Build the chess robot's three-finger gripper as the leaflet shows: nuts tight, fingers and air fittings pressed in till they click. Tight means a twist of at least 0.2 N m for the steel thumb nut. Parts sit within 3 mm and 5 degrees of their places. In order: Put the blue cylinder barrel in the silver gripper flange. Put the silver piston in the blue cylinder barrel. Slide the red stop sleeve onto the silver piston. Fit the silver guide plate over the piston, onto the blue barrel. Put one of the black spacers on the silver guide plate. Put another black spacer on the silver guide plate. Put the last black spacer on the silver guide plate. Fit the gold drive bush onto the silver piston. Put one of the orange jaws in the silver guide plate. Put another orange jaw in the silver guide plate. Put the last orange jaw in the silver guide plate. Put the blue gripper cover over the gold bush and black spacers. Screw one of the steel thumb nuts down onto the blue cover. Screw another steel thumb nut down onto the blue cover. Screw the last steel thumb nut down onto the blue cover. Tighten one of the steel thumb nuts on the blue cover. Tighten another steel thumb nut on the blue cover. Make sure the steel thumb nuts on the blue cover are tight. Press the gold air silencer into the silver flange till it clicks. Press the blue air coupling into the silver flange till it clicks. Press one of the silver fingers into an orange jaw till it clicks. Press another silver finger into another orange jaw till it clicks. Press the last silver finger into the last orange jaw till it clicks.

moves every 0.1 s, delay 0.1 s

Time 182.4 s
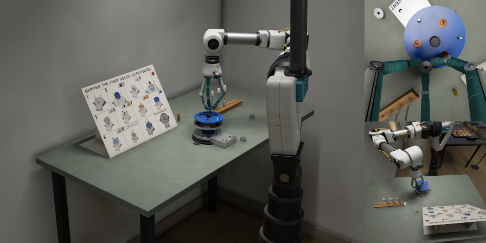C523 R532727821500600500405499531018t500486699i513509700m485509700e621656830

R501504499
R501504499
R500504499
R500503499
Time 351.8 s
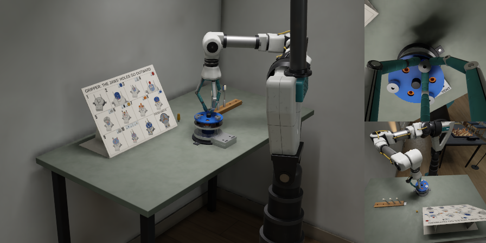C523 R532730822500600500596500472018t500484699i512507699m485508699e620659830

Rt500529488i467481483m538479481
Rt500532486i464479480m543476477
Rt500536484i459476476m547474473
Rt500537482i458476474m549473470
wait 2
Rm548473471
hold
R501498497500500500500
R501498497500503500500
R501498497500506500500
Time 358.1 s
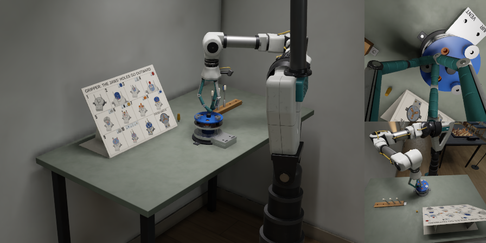C523 R532730823500600501448501414017t500487698i506488693m511515693e620659830

R500498495499515500500t500513497i493511501m492483500
R499500496499511500500t500510498i495512503m488486503
R498501497499508501500t500508498i498514503m486488503
R498501497500507501500t500507499i499514504m485489504
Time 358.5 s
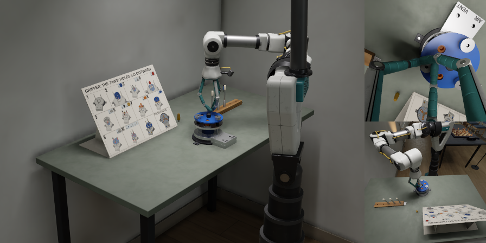C523 R533730822500600500435500424016t500487699i506489694m511514693e620659830

R498501497500506501500t500507499i500515504m484490505
R497502499500507500500t500505499i500513504m484491505
R497502500500510500500i501514504m484492505
R497502500500514501500i502514504
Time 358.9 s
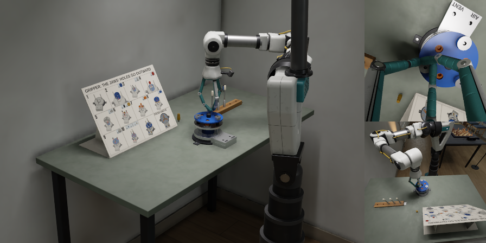C523 R533729821500600500430500429013t500487700i506491695m509512694e621659830

R497502500500517501500t500505499m483492505
R497502500500519501500t500504499m482493505
R496502500500519501500i503514504
R496502500500518501500
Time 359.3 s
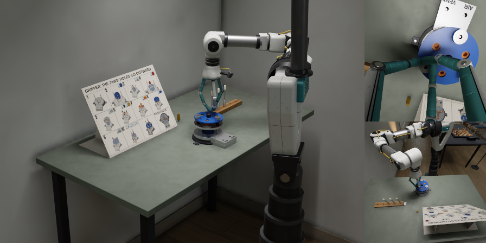C523 R533729821500600500418500443013t500486700i506491695m510511693e621659830

R497502500500513501500
hold
hold
hold
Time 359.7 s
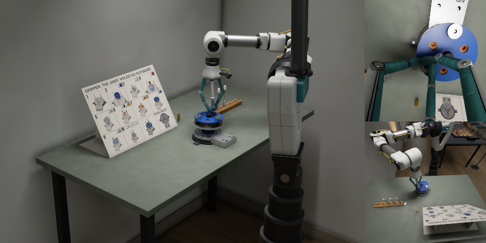C523 R533729821500600500411500455013t500486701i506491694m510509693e621659830

R499499500500500500500
hold
R499500500
hold
R500499499500500500500
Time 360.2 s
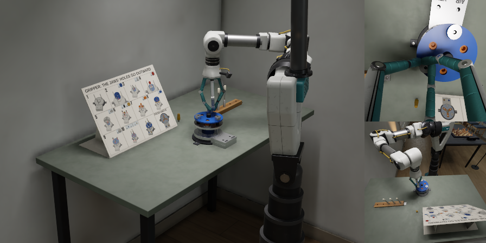C523 R533729821500600499411500455011t500487700i507493695m508510694e621659830

hold
hold
Ri500505501
hold
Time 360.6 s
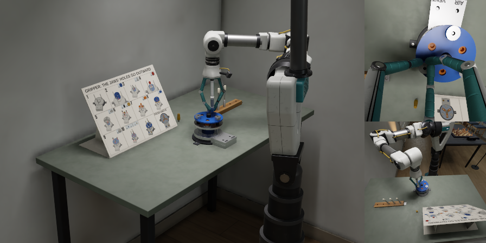C523 R533729820501600499411500455009t500488700i511502698m505509695e621658830

Rt500502499m487497504
Rt500498500i501505501m484499505
Rt500491500i507508501m478502505
Rt500487500i510509500m474505505
Rt500489500m473505505
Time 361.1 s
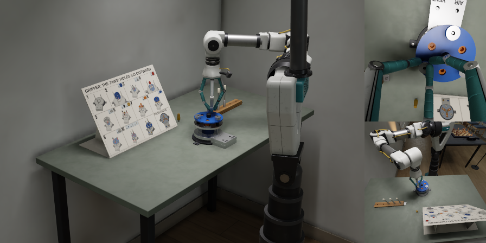C523 R533728821500600499411500455016t500482700i516508700m498508695e621658830

Ri505503500m476506504
Rm477506505
Rm478507505
Rm479507505
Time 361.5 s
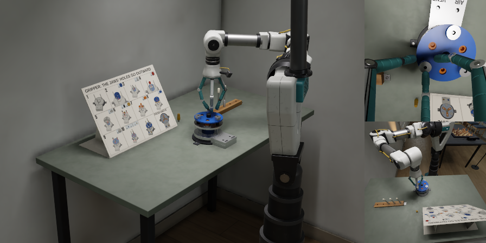C523 R533728821500600499411500455034t500474700i522512700m484510696e621658830

R498501501m490504502
R496497500501501501500m507498499
R496493500m511497499
R498492499m509498499
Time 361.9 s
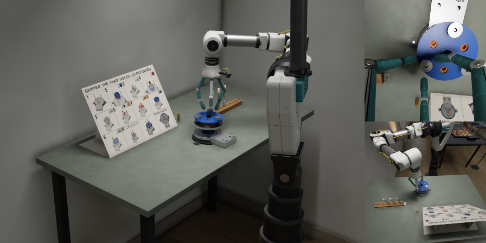C523 R532729822500600500411500455043t500474700i522513700m471515700e621659830

Rm504499499
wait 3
R500499498
R500501498
R500503498
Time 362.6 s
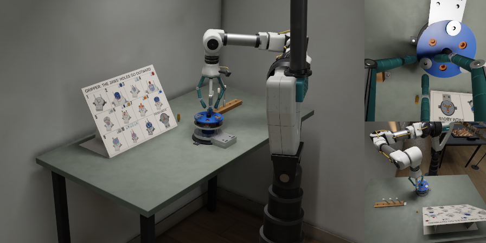C523 R532727822500600500410500456039t500474700i522513700m477513699e621659830

R500506498
R500506499
R500505499
R500503499
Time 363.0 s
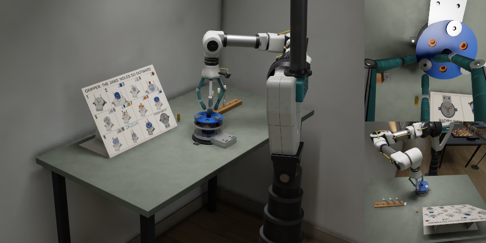C523 R532729822500600500410500456039t500474700i522513700m477513699e620659830

hold
hold
hold
R501498498500489499500t500502500i498499500m502499500
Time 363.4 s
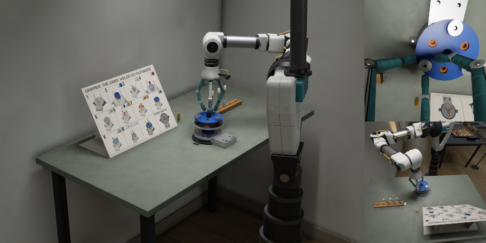C523 R532730822500600500410500456039t500474700i522513700m477513699e620660830

R501498499500476499500t500506499i494497499m505497499
R500498499500459500500t500502500i499500500m501499500
R500499499500448500500m500500501
R500499498500440500500t500498500
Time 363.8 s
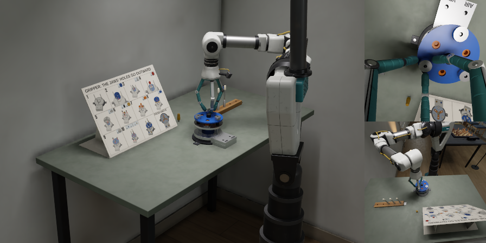C523 R532730822500600500423500436031t500478699i519511699m480511699e620660830

R500499498501438500500i501500500
R500499499500437500500
R501498499500437500500
R501498499500436500500
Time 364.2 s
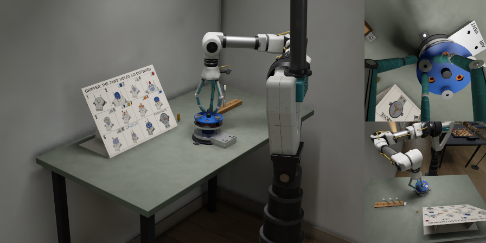C523 R532730822500600500484500401035t500476699i521512699m479512700e620660830

R500498498500436500500
R500499498500437500500
R500499498500437500500
R500499499500437500500
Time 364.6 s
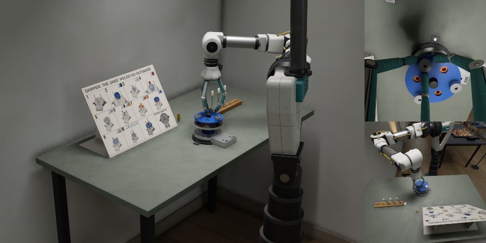C523 R532730822500600500556500417035t500476699i521512699m479512700e620660830

R501498499500440500500
R501498499500457500500
hold
R500499498
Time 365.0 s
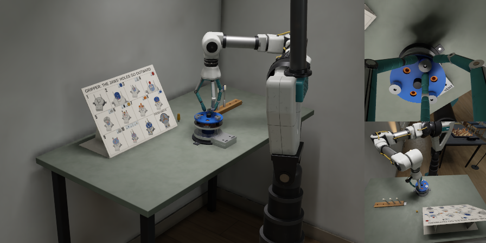C523 R532730822501600500596500471035t500476699i521512699m479512700e620660830

hold
hold
hold
Rt500505500i495498500m506497499
Rt500511500i490495500m510494499
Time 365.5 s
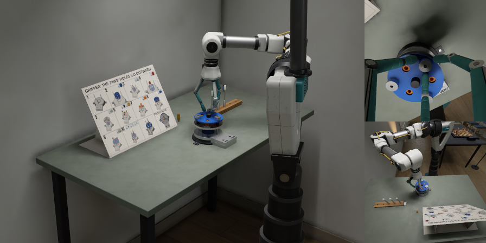C523 R532730822500600500597500478035t500476699i521512699m479512700e620661830

Rt500508498i489494497m512493496
Rt500501500i499499500m500500501
Rt500510496i488493495m513493495
Rt500525491i470483486m530483486
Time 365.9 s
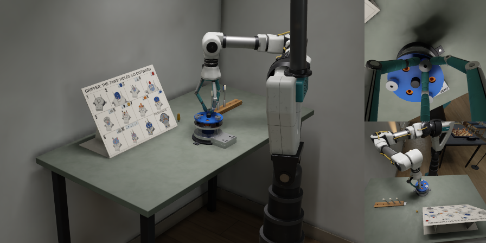C523 R532730822500600500597500477022t500483699i515509699m485509700e620661830

Rt500538483i455474474m546474473
Rt500537483i454473472m546474472
Ri454472472
Rm546478473
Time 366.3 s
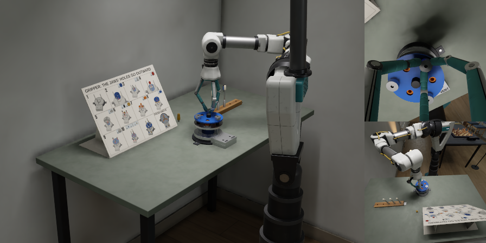C523 R531730821500600500597500478016t500486698i513509699m487505698e620661830

Rm547479474
Ri454471472
Rm547480473
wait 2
R502498499500503500500i455470471m548481473
R502498499500506500500
R502498500500508500500
R502498500500509500500
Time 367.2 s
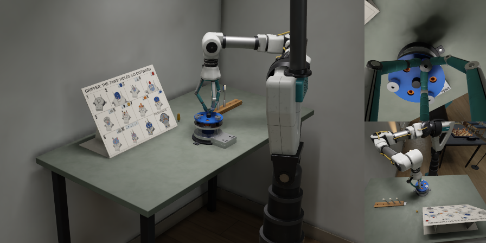C523 R531730821500600500596500474016t500486698i514508699m487505698e620661830

R502498500501509500500
R502498500501508500500i454472472m547481473
R502498500501507500500
R502498500500506500500
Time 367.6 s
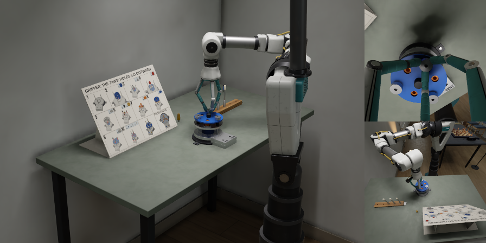C523 R531730821500600500593500465016t500486698i515507699m488507698e620661830

R502498500500505500500
R502498500500505500500t500535484i452475472
R502498500500506500500
R502498500500507500500
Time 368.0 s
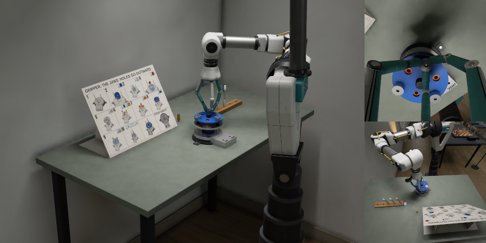C523 R531730821500600500591500459016t500486698i516506699m489508698e620661830

R502498501500508500500i451476471m544478474
R502498501501508500500
R503498501501509500500i449477471m543477474
R503498500501511500500
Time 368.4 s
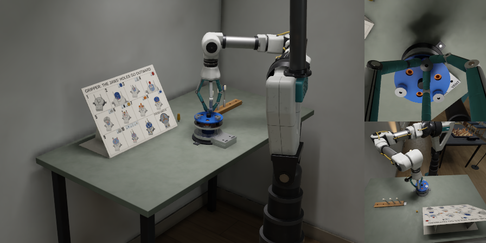C523 R531730821500600500587500451016t500487698i517505699m490509698e620661830

R503498501500514500500i448479471m542475474
R503498501500517500500
R503498501500518500500t501534485i446481471m540474475
R503498501501518500500t501534485i445483471m539473475
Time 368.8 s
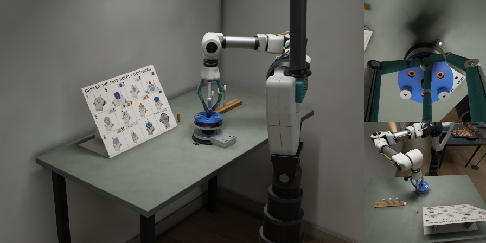C523 R531730821500600500579500438017t500487698i518503699m492510698e620660830

R503498500500515500500t501535484m539471474
R502498498500511500500t501534485i447486471m541468473
R502498498500508500500
R502498498500506500500t501533485i447488471m540465472
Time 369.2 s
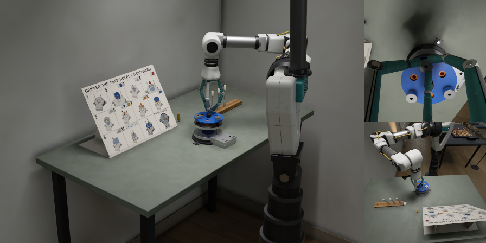C523 R531730822500600500567500426016t500487697i515502698m491513698e620660830

R502498498500506500500t501533485i446489471m539464472
R501498498500507499500t501533485i446491471m539463472
R501498498500510499500t501533485m538462472
R501498497500514500500t501534485i445493471m538461472
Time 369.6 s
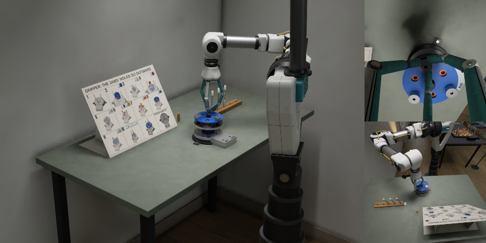C523 R531730822500600500561500421016t500487697i514501698m491513698e620660830

R501498497500517500500t501533486i445494471m537460472
R502498497500517500500t501533485i444495470m536458471
R501498497500514500500t501533485i444497470m535457471
R501498497500511500500t502533485i443499471m534455471
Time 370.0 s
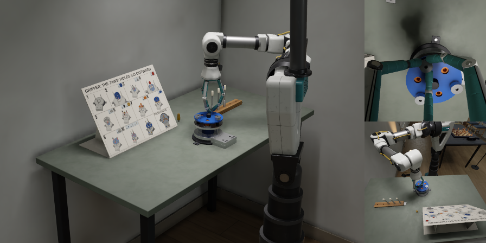C523 R532731822500600500546500411016t500487697i514499698m492514698e620660830

R501498497500509500500t502533485i443501471m533453471
R501498497500507500500t502533486m532452471
R501498498500499500500t502533486i444502472m531450471
Rt502533485m529449470
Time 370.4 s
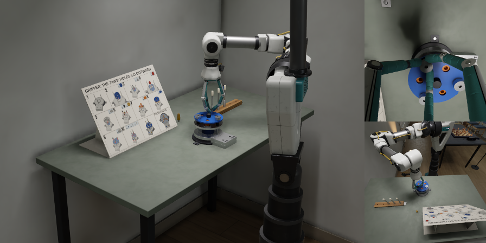C523 R531731822500600500538500408016t500487697i514498697m493515698e620660830

Rt502534485m529448470
Rt502533485
Rt502533485
Rt502533485
R501498498500503500500t502533485
R501498498501506500500t502533485
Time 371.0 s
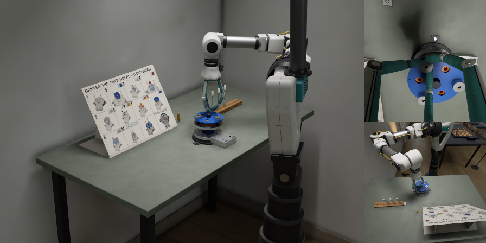C523 R531731822500600500542500409016t500487697i514498697m493514698e620660830

R501498498501508500500t502533485
R501498498500508500500t502533485
R501498498500507500500t503533485
R501497498500506499500t503533486
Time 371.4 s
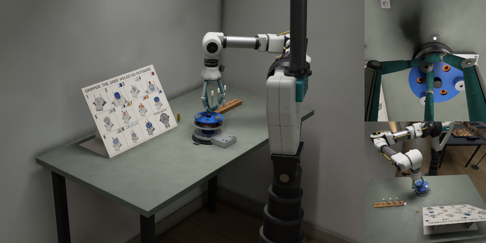C523 R531731822500600500535500406016t500487697i514498697m494515698e620660830

R501497498500505499500t503533486
Rt503533486
R498497497500503501500t503533485i449506475
Rt503532486i451507477m529447471
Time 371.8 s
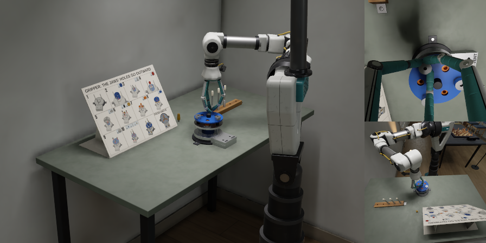C523 R532731822501600500530500405014t500488697i509496696m492516698e620660830

Rt503531486i452507477
R497497496500501501500t503531487i452507478m528447472
R497497496500503501500t503531486i452508478
R497497496500505500500t503531486
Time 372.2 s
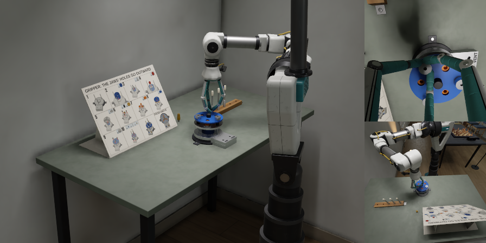C523 R532731822500600500528500404014t500488697i509495696m492516698e620660830

R497497497500507500500t503531487
R497497497500508500500t503531487i453509479m527448473
R497497496501509501500t503530487
R497497496501511501500t503530487i454510479m526448473
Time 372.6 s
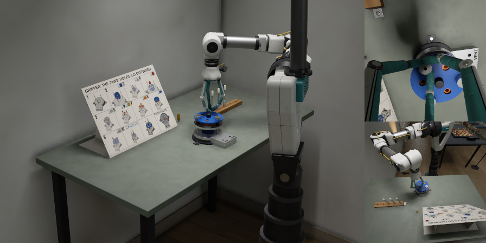C523 R532731822501600500520500402014t500488697i509495696m493516698e620660830

R497497496500513501500t503529488i455510481m524448475
R497497497500515501500t503528488i456511481
R497497497500515501500t503528488i457512482m522448476
R497497496500516501500t503528489i458513483m521448477
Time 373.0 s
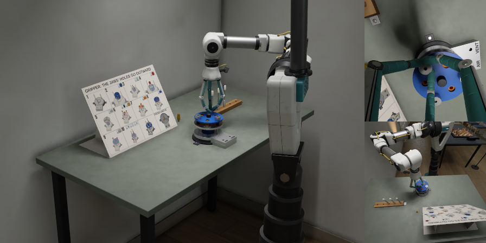C523 R533731822501600500506500400014t500488697i508494696m495517697e620660830

R497496496500516501500t503527489i460513484m519449478
R497496496500517501500t503525490i461513485m515450480
R497496496500516500500t500523490i472495486m519470485
R497496496500516500500t500521492i476498489m514472489
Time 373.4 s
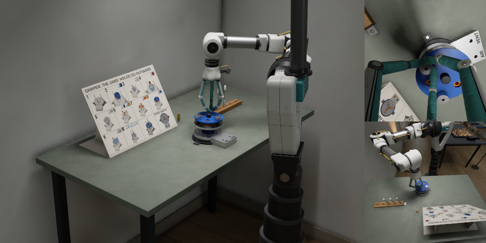C523 R533731822500600500487500401013t500489697i507493695m503518695e620660830

R497496496500516501500t500518493i482501492m510474491
R498497496500515501500t500517494i484504494m505476493
R499497496500511501500t500515495i487506496m501478495
Rt500516495i486506497m501478496
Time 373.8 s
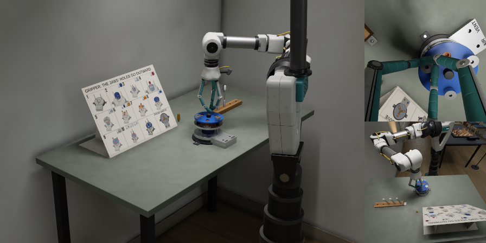C523 R532731822500600501468501405016t500488697i505489693m508517694e620660830

R499497496499502500500t500516496i487507498m499479497
Rt500515496i488508498m498479498
Rt500514496i489508499m496480498
R500498498500500500500t500511497i493511501m492483500
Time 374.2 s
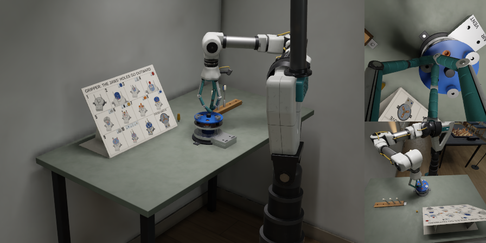C523 R532731822500600501464501407017t500487699i506489694m509517694e620661830

Rt500510498i494511502m491483501
Ri494511501
R500499498t500511497i493510501m493482500
Rt500512497
R500499499500500500500
hold
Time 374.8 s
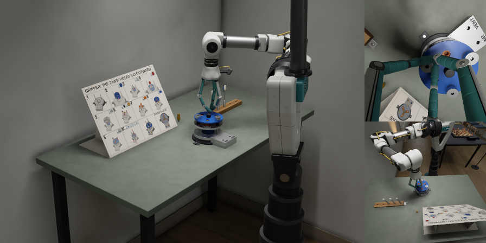C523 R532730823501600501465501406017t500487700i506489695m508518696e620661830

Rm494481499
Ri493510500
Rt500511496i495507500m496484499
Rt500507497i497510501m494486500
Rt500497499i507516503m485491502
Rt500487500i517521505m475496504
Rt500485501i520523506m472498504
Ri522526507m471497504
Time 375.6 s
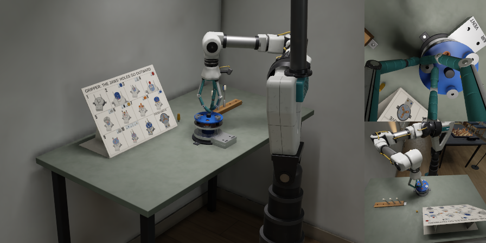C523 R532730823501600501465501406024t500479699i509491693m498521697e620661830

Rt500497500i522528507m482496501
Ri522530507m495497500
Ri512521503m502497500
R500496497i496498500m505499500
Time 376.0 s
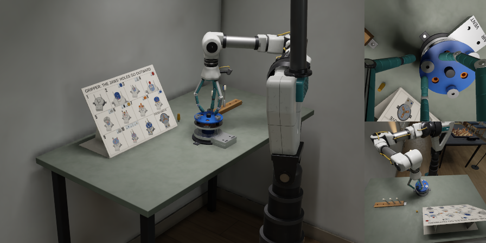C523 R532730823501600501464501407051t500473700i532522701m473514700e620661830

R500493497500501500500t500501500i491491499
R500490497499501501500i492491499
R500489497t500501500i495495499
R500491498
